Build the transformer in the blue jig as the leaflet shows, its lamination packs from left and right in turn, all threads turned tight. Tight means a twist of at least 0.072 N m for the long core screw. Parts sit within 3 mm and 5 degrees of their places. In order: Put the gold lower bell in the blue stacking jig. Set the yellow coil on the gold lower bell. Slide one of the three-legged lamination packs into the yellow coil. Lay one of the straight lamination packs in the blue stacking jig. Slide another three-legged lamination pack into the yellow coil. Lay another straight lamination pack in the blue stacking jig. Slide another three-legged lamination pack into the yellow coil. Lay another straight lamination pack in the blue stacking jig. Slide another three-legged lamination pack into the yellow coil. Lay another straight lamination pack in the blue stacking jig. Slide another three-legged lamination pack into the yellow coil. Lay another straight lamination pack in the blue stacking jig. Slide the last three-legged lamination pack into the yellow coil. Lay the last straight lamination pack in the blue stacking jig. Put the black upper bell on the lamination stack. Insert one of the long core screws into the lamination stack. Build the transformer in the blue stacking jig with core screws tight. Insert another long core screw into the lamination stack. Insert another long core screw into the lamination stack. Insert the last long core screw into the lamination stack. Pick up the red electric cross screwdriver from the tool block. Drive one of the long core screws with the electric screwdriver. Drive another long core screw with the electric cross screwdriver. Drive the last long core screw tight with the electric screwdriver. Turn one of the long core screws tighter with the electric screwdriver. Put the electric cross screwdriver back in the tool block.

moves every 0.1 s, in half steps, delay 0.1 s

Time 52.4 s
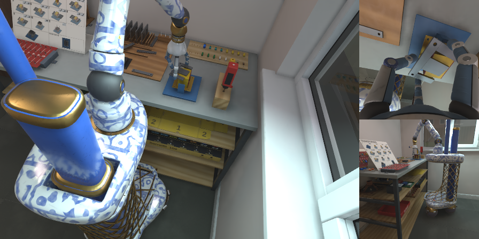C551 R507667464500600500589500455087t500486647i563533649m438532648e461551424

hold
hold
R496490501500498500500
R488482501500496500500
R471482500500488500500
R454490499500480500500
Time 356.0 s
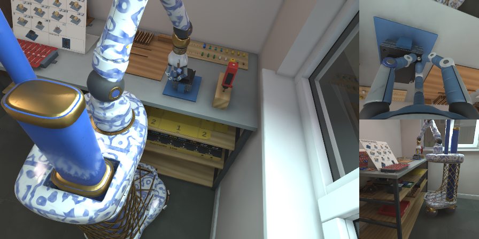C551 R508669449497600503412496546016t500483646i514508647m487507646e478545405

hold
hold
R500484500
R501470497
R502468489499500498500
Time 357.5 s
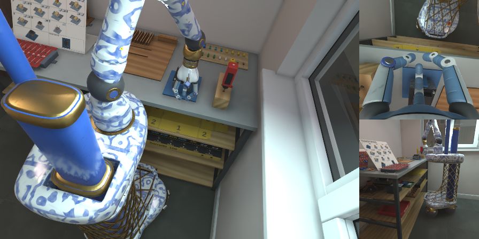C551 R519666410495598479420508559019t500483646i515509647m485508646e477542396

R529508399481510500500
R529508406480510499500
R525506414482510498500
R521506434486508500500
R514504452490504499500
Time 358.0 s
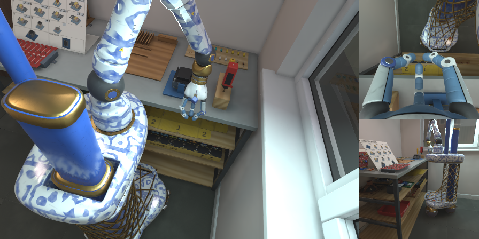C551 R525668386492594466425517564019t500483646i515509647m485508646e483544395

R509502477493502500500
R503500493
hold
hold
E501500
E509500
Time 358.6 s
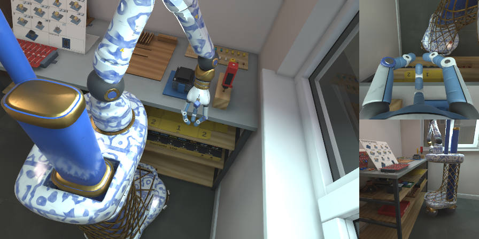C551 R526668383491593463426519564019t500483646i515509647m485508646e484545395

E525500
E548501
E572501
E596502
E618502
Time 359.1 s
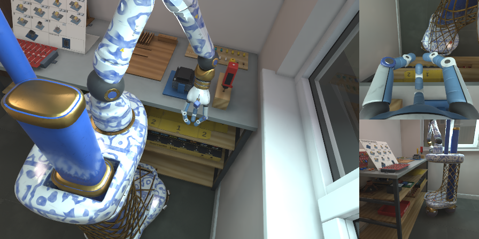C551 R526668383491593463426519564019t500483646i515509647m485508646e484545395

E638503
E655503
E669503
E679503
E686504
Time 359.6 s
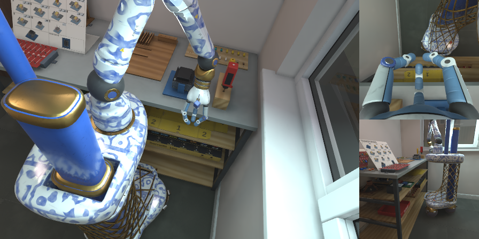C551 R526668383491593463426519564019t500483646i515509647m485508646e484545395

E690504
E690504
E685504
E676503
E664503
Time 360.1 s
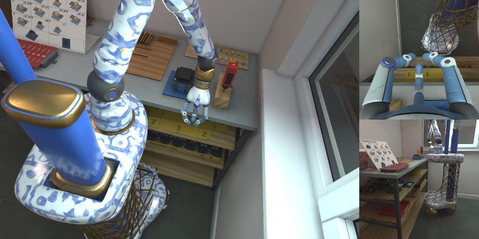C551 R526668383491593463426519564019t500483646i515509647m485508646e484545395

E649503
E632503
E611502
E588502
E563501
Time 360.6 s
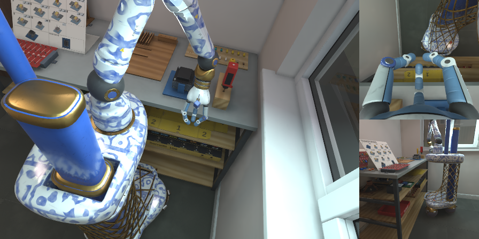C551 R526668383491593463426519564019t500483646i515509647m485508646e484545395

E538501
hold
hold
hold
hold
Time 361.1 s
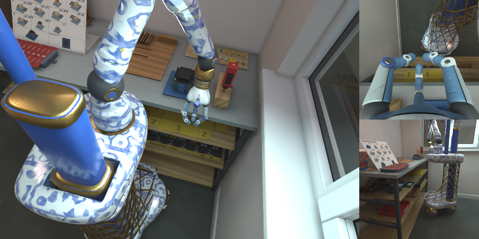C551 R526668383491593463426519564019t500483646i515509647m485508646e484545395

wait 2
E499500
E492500
E476499
E455499
E430499
E407498
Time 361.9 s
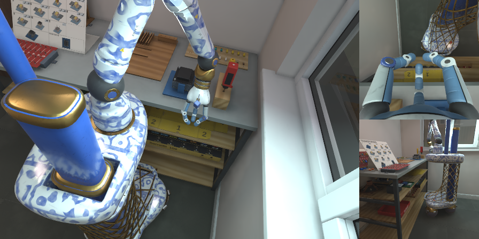C551 R526668383491593463426519564019t500483646i515509647m485508646e484545395

E384498
E364497
E347497
E333497
E321497
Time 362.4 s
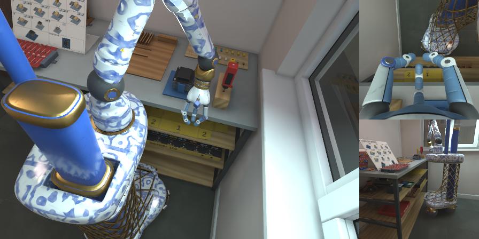C551 R526668383491593463426519564019t500483646i515509647m485508646e484545395

E314497
E311496
E311496
E315496
E323497
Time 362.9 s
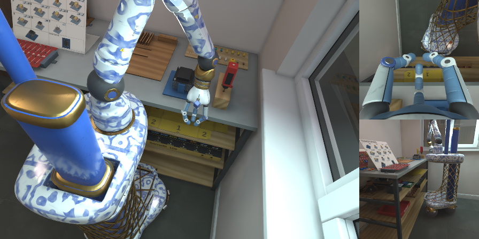C551 R526668383491593463426519564019t500483646i515509647m485508646e484545395

E334497
E348497
E366498
E386498
E409499
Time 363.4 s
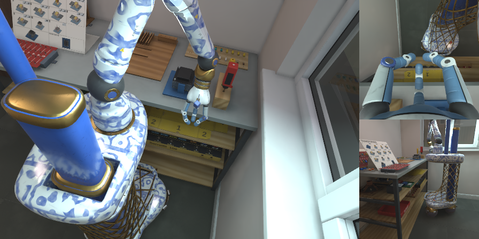C551 R526668383491593463426519564019t500483646i515509647m485508646e484545395

E434499
E460499
hold
hold
hold
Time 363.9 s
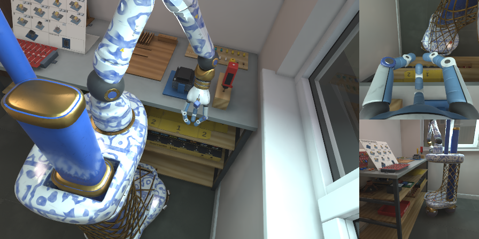C551 R526668383491593463426519564019t500483646i515509647m485508646e484545395

hold
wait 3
B495500500
B485500500
B471500500
B459500500
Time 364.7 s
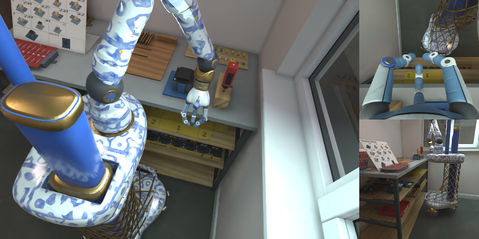C551 R525668380491592463426519564019t500483646i515509647m485508646e484545393

B449500500
B442500500
B436500501
B433500501
B434500500
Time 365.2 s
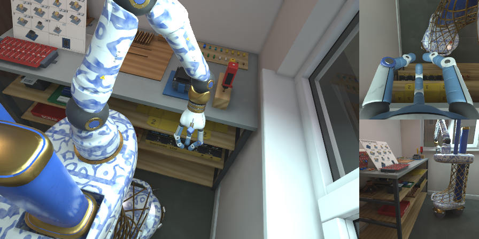C551 R518668348491593463426519564019t500483646i515509647m485508646e476545360

B437500500
B443500500
B451500500
B462500500
B474500500
